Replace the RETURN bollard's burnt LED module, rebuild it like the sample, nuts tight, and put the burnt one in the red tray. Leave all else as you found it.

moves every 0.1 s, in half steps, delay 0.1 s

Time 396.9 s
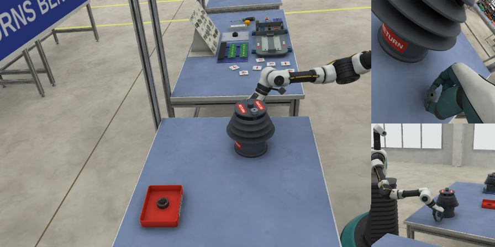C534 R555722574500600500411500454010t515530624i515565625m507544564r490541557l479540552e655674581

R501392494500478500500m500501499r500502499l500501499
R498384489500474500500
R497384485500472500500
R494386480500472500500
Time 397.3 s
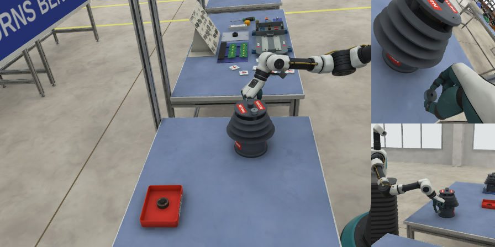C534 R554701573500600500420500440010t515530624i515565625m507545563r490542556l478541551e650664586

R492390473500474500500
R490392465498474500500
R484398453500474500500
R479404442500474500500
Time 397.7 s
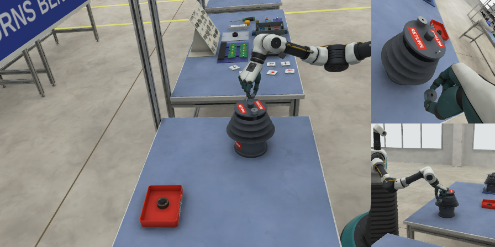C534 R552682568500600500430500428010t515530624i515565625m507545563r490543556l478541551e643659582

R475418431500474500500
R473432424500476500500
R474456426500478500500
R478482435500482500500
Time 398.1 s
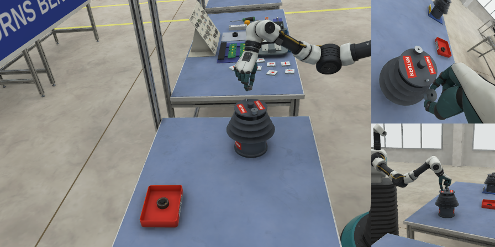C534 R547667556500600500444500417010t515530624i515565625m507545563r490543556l478541551e629652567

R488504456500488500500
R495518478500494500500
R501516496
R504508501
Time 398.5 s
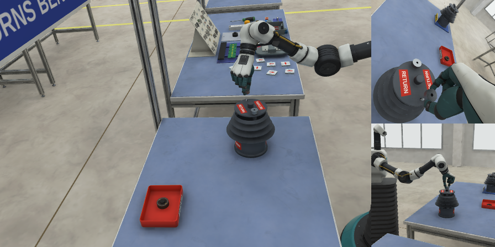C534 R543666547500600500452500412010t515530624i515565625m507545563r490543556l478541551e624648558

R504500499
hold
hold
R505506497
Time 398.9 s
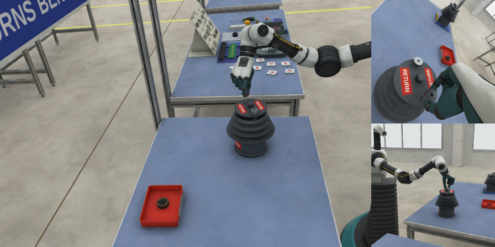C534 R543668547500600500452500412010t515530624i515565625m507545563r490543556l478541551e625649558

R506514499
R506518499
R504512501
R502506499
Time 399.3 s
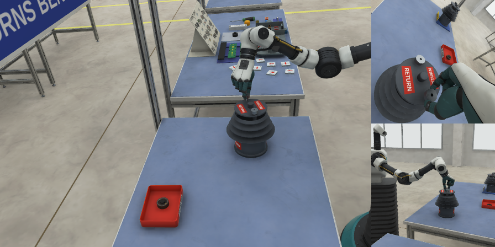C534 R543671547500600500452500412010t515530624i515565625m507545563r490543556l478541551e626651558

hold
hold
hold
hold
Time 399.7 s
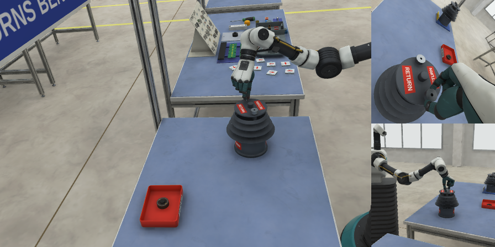C534 R543671547500600500452500412010t515530624i515565625m507545563r490543556l478541551e626651558

R503500497
R501500496
R503500495
hold
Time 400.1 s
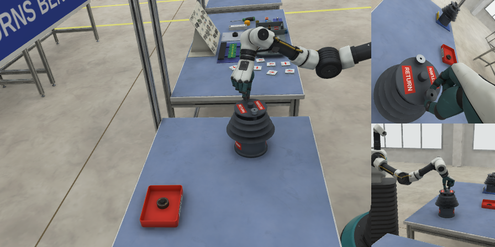C534 R543672547500600500452500412010t515530624i515565625m507545563r490543556l478541551e625651558

R507500497
R508498500
R508498502
R505498503
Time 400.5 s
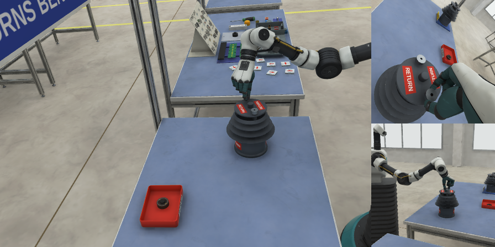C534 R544672546500600500452500412010t515530624i515565625m507545563r490543556l478541551e626652558

R501498502
R500498502
hold
R500500498
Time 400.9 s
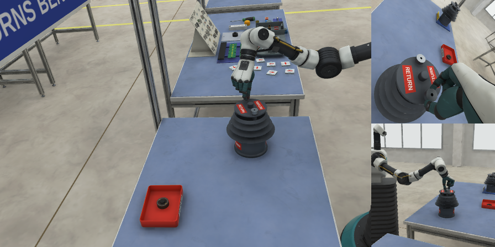C534 R543672547500600499452500412010t515530624i515566625m507545563r490543556l478541551e626651559

hold
R503498497
R505494497
hold
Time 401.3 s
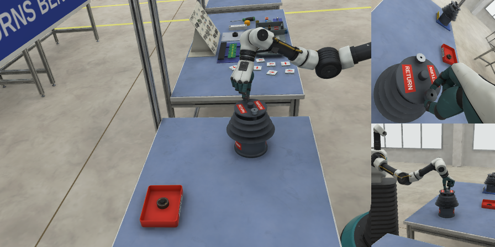C534 R543672547500600500452500412010t515530624i515566625m507545563r490543556l478541551e626652558

hold
hold
hold
hold
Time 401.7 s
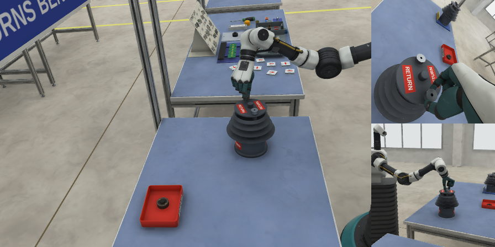C534 R543672547500600500452500412010t515530624i515566625m507545563r490543556l478541551e626652558

hold
R504500499
R504504499
R504504499
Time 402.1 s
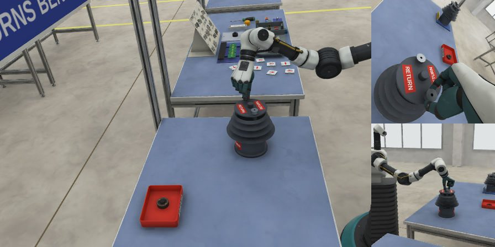C534 R543673547500600500452500412010t515530624i515566625m507545563r490543556l478541551e626652559

hold
hold
R505496497
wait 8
R504496499502538500500t503513496
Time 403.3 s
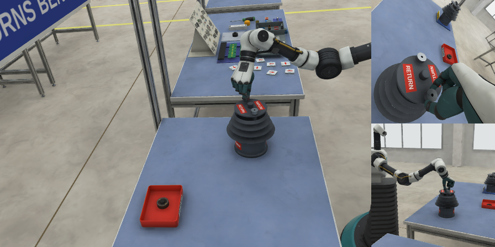C534 R543673547500600500452500412010t514530624i515566625m507545563r490543556l478541551e626652559

R504498499502576500500
R504498499500602500500
R502496499500606500500
R502498499500608500500
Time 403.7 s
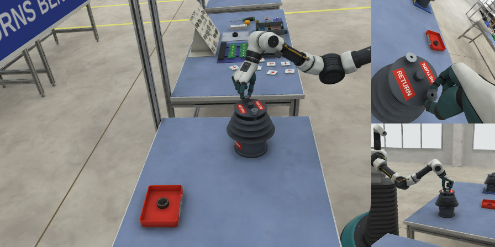C534 R543673547500600500421500438010t514530624i515566625m507545563r490543556l478541551e631661561

R503498497502610500500
R502498499502610500500
R502496499502610500500
R502498499502610500500
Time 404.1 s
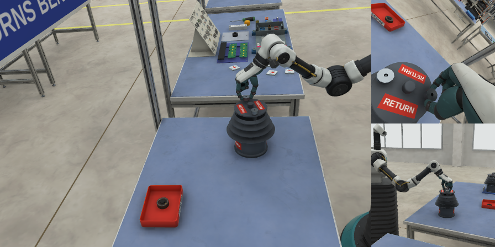C534 R543673547500600500400500506010t515530624i515566625m507545563r490543556l478541551e634669549

R504498499502610500500
R504498499502608499500
R504498499500608498500
R504496499500602498500
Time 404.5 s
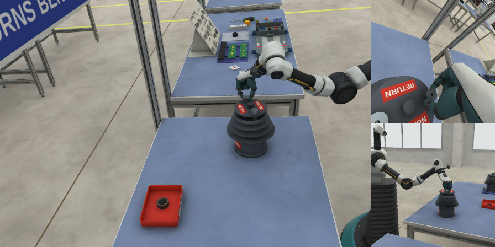C534 R543673547500600499436500577010t516530624i515566625m507545563r490543556l478541551e628663530

R504496499502598499500
R504496499502574499500
R504496499502540500500
hold
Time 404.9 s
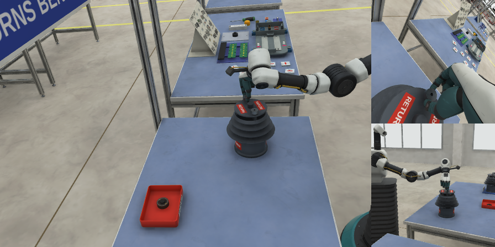C534 R543673547500600500490500599010t516530624i515566625m507545563r490543556l478541551e622650523

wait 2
Rt500513497i502486496
hold
R504496499500498500500t499510497i501489497
R504498499500494500500t500504499i500496499
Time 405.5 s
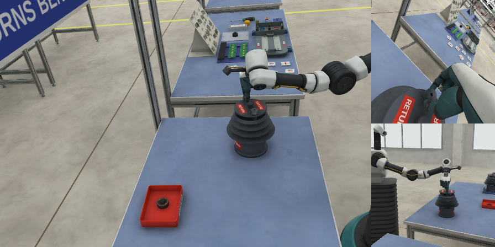C534 R543673547500600500492500600010t516530624i516566625m507545563r490543556l478541551e622650523

R504498499500484500500t500499500i500501500
R504498499500458500500t500497500i500503500
R504498499500428500500t500495500i500505500
R502496500500406500500t499492500i500506500m500499505r500498503l501498502
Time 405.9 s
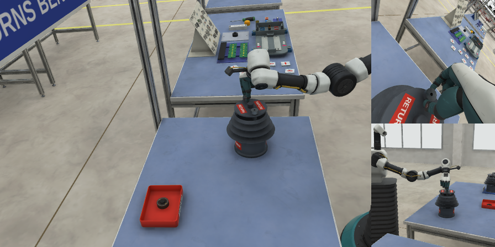C534 R543673547500600500480500598013t517528624i515568625m507545563r490543556l478541551e624654524

R502494500498392500500t499494500m500498507r500498506l500498505
R502494500500384500500i500502500m500498508r500498506l501498505
R502494500500378502500t499499500m500500506r500500503l500499503
R502494499500376502500m500501504r500500502l500500502
